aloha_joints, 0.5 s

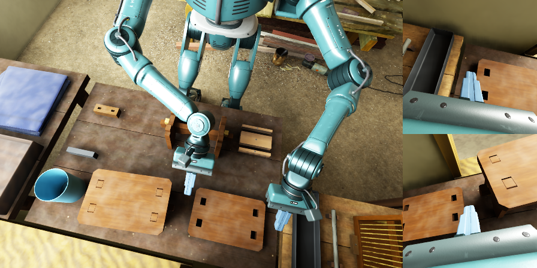R joints 79 4 -95 65 -146 64 77, 665 20 786, 74 -2 -67, 0 -100 2, 0. L joints 68 38 -70 67 -131 53 34, 706 292 780, 66 2 -75, 0 -100 -3, 0. Torso joints 263. Base. Camera 745 58 1397, -40 -6 -92, -20 98 3
[1.194, 0.656, -1.229, 1.166, -2.288, 0.932, 0.596, 0.00, 1.377, 0.064, -1.650, 1.128, -2.541, 1.115, 1.343, 0.00, 0.263, 0.000, 0.000, 0.000]

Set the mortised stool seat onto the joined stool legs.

[1.165, 0.640, -1.236, 1.137, -2.307, 0.892, 0.603, 0.00, 1.339, 0.037, -1.665, 1.060, -2.575, 1.063, 1.355, 0.00, 0.263, 0.000, 0.000, 0.000]
